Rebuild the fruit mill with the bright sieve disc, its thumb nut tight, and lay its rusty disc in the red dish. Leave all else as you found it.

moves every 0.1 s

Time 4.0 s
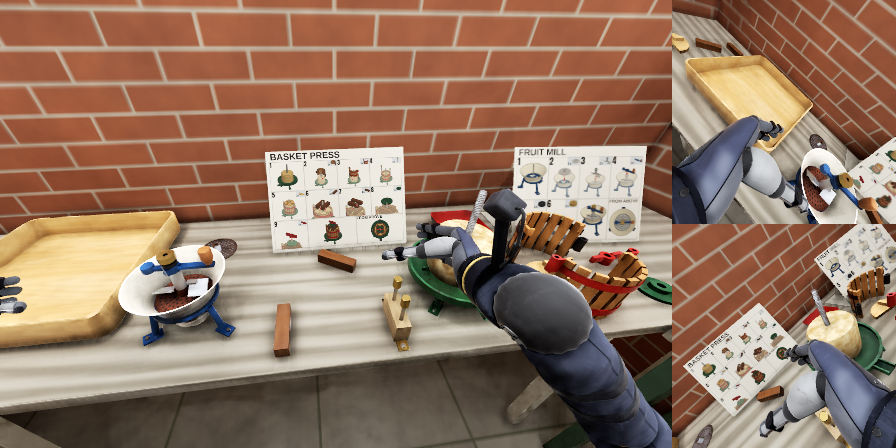C534 R532569339430540559568510573096t515488623i521606624m504606625r487607622l472604602e600607274 L384572310558545568581476446096t515512623i521394624m504394625r487393622l472396602e390613223 E510535

hold
R500499500 L500499500
R500496500e500496500 L500496500e500496500
R500492500e500492500 L500492500e500492500
R500488500e500488499 L500488500e501488500
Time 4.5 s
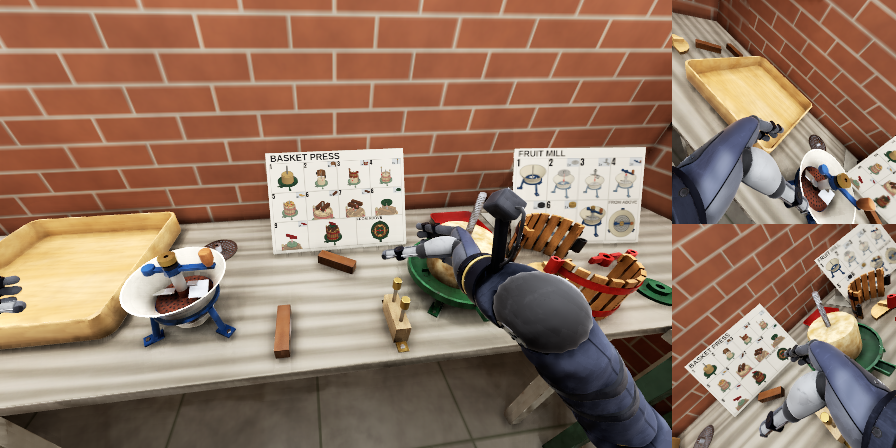C535 R532569339430540559568510573096t515488623i521606624m504606625r487607622l472604602e600607274 L384572310558545568581476446096t515512623i521394624m504394625r487393622l472396602e390612223 E510535

R501485500e500484499 L500485500e501485500
R501481500e500481499 L500481500e500481499
R500478499e500479501 L500478499e499478500
R500474499e499476504 L500475499e497477502
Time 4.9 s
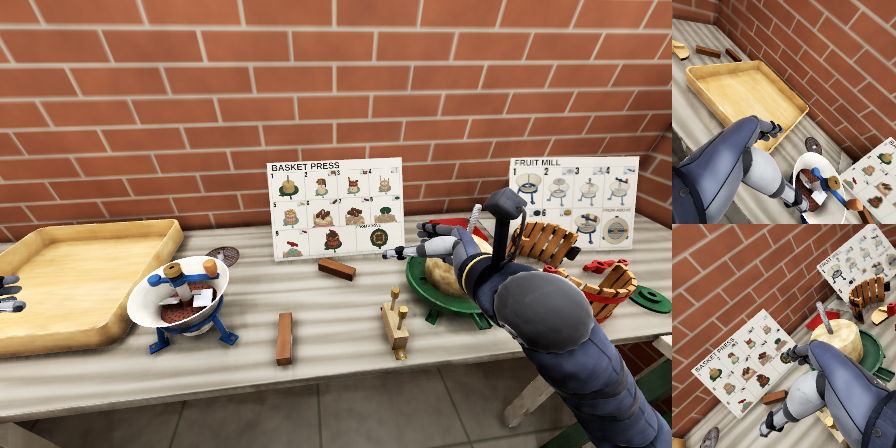C534 R532569339430540559568510573096t515488623i521606624m504606625r487607622l472604602e600607274 L384571310558545568581476446096t515512623i521394624m504394625r487393622l472396602e390612223 E510535

R500475500e499477504 L500475500e496477502
R500478501e499479502 L500478501e498478501
R500480500e500480500 L500480500e500480500
R500480499e500480499 L500480500e501480500
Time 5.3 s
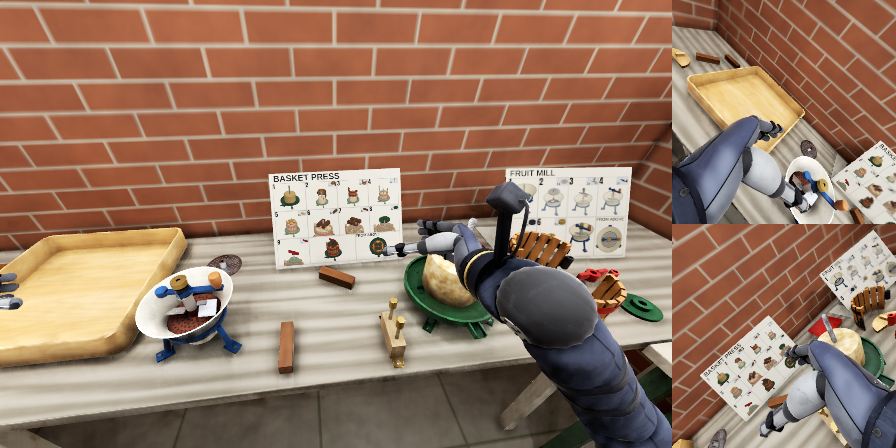C534 R532567339430540559568510573096t515488623i521606624m504606625r487607622l472604602e600606275 L384570310558545568581476446096t515512623i521394624m504394625r487393622l472396602e389612223 E510535

R500480499e500480499 L500479500e501480500
R500479500e500479500 L500479500e500479500
R500479500e500479501 L500479500e500479500
R500480500e500480500 L501480500e500480500
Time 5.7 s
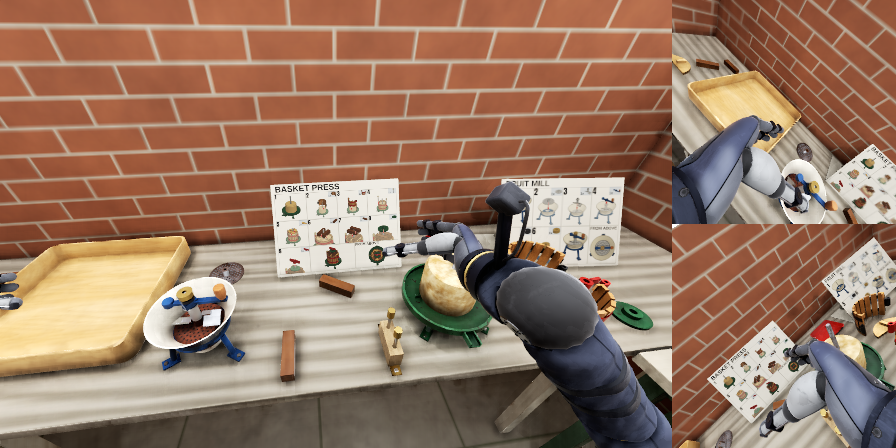C534 R532567339430540559568510573096t515488623i521606624m504606625r487607622l472604602e600606276 L384570310558545568581476446096t515512623i521394624m504394625r487393622l472396602e389612223 E510535

R500481500e500481499 L501481500e501481499
R500480500e500480500 L500479499e500480500
R500479500e500479500 L500479499e500480500
R500480500e500480499 L500480500e501480500
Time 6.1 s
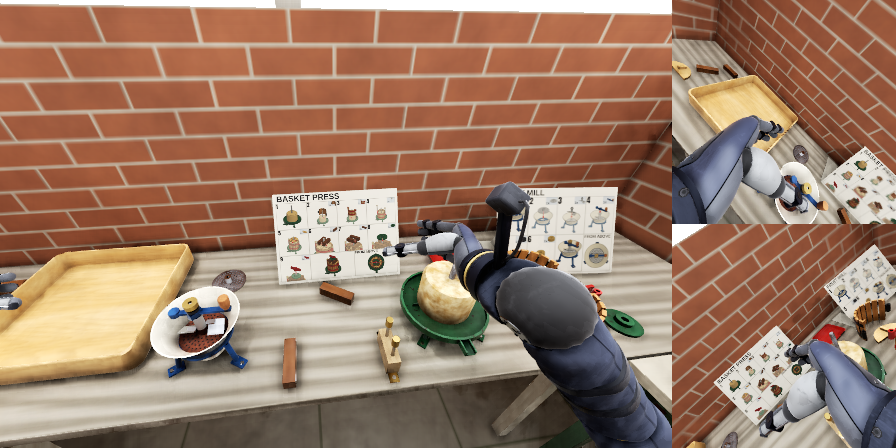C534 R532567339430540559568510573096t515488623i521606624m504606625r487607622l472604602e600606276 L384570310558545568581476446096t515512623i521394624m504394625r487393622l472396602e389612223 E510535

R500479500e500479500 L500480500e500479500
R500480500e500480500 L500480500e500480500
R500481500e500480499 L500480500e500480500
R500480500e500480500 L500479500e500479500
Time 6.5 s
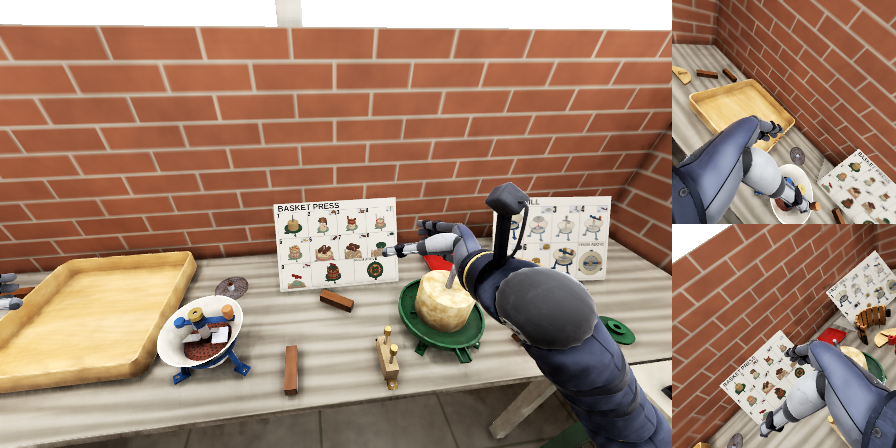C534 R532568339430540559568510573096t515488623i521606624m504606625r487607622l472604602e600606275 L384570310558545568581476446096t515512623i521394624m504394625r487393622l472396602e389612223 E510535

R500480500e500480499 L500480500e501480499
R500479500e500479499 L500480500e501480499
R500477500e500478501 L500478500e500478500
R501478500e500478500 L500478500e499478500
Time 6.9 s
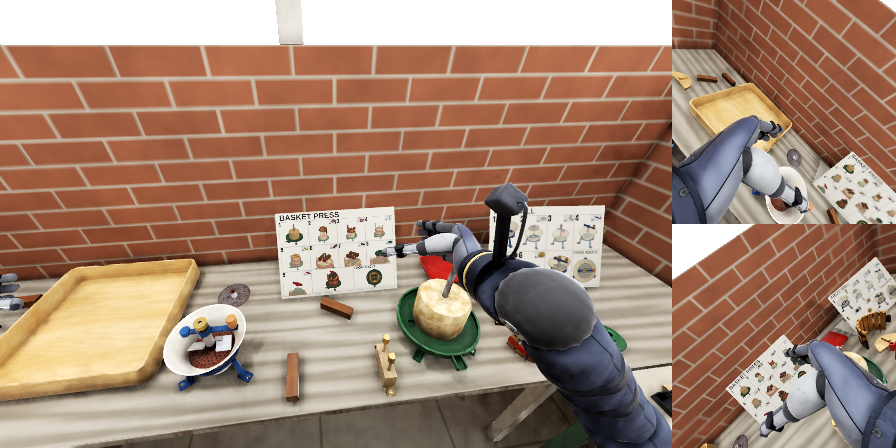C534 R532568339430540559568510573096t515488623i521606624m504606625r487607622l472604602e600605275 L384571310558545568581476446096t515512623i521394624m504394625r487393622l472396602e389611223 E510535

R500480500e501480499 L500479500e500480500
R500480499e500479500 L501479500e500480500
R500479499e500479500 L501479500e500480500
R500479500e500480500 L500480500e501480500
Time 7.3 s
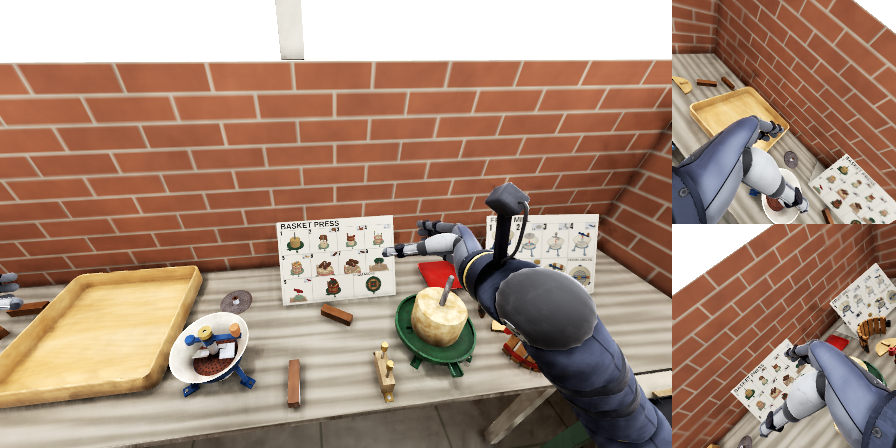C534 R532568339430540559568510573096t515488623i521606624m504606625r487607622l472604602e600606275 L384570310558545568581476446096t515512623i521394624m504394625r487393622l472396602e389612223 E510535

R500479500e500479500 L500479500e500479500
R500479500e500479500 L500479500e500479500
R500480500e500480499 L500480500e501480499
R501482500e501481497 L500483500e503482498
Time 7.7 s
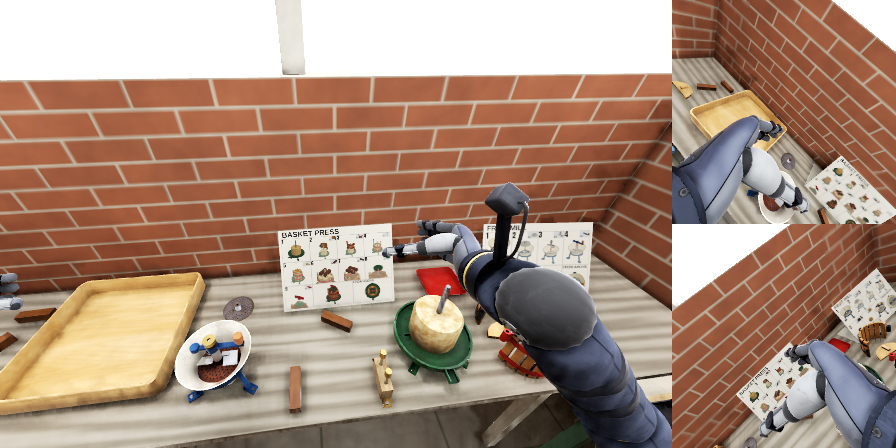C534 R532568339430540559568510573096t515488623i521606624m504606625r487607622l472604602e600606275 L384571310558545568581476446096t515512623i521394624m504394625r487393622l472396602e389612223 E510535

R501486500e502484495 L500486499e505484498
R500490500e501488497 L500489499e503489499
R500494500e500493499 L500493500e501494500
R500497500 Le499497500
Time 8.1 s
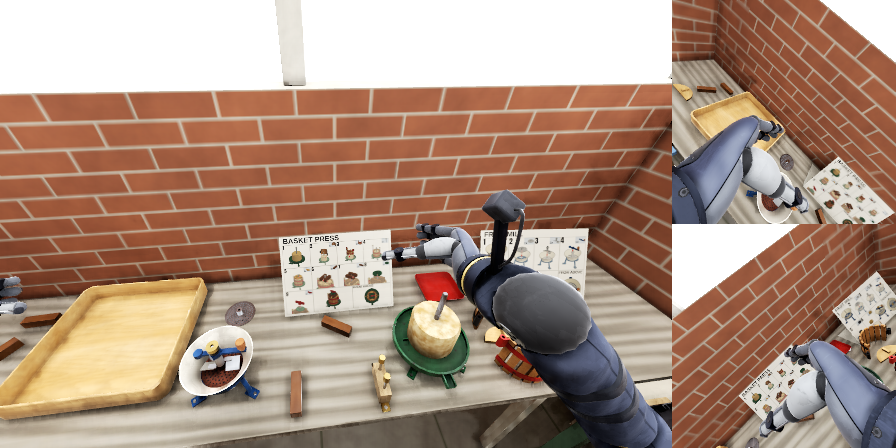C534 R532570339430540559567510573096t515488623i521606624m504606625r487607622l472604602e600607274 L384572310558545568581476446096t515512623i521394624m504394625r487393622l472396602e390613223 E510535

hold
hold
hold
hold
E510506
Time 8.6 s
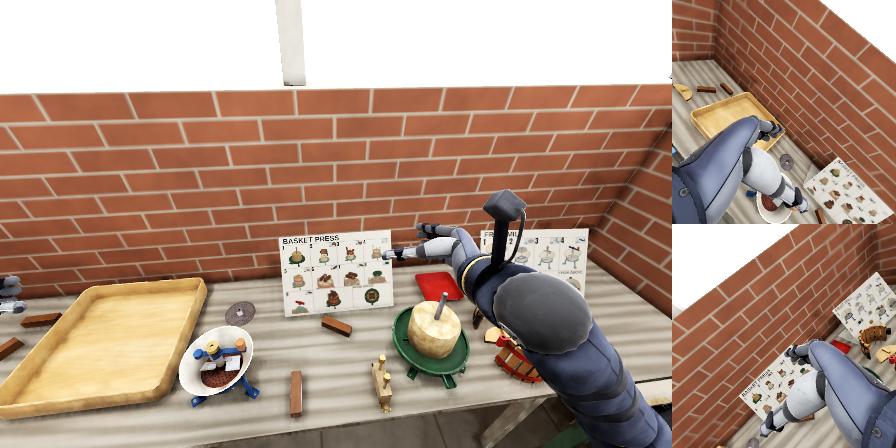C534 R532569339430540559568510573096t515488623i521606624m504606625r487607622l472604602e600607274 L384572310558545568581476446096t515512623i521394624m504394625r487393622l472396602e390613223 E510535

E535519
E568537
E596553
E609560
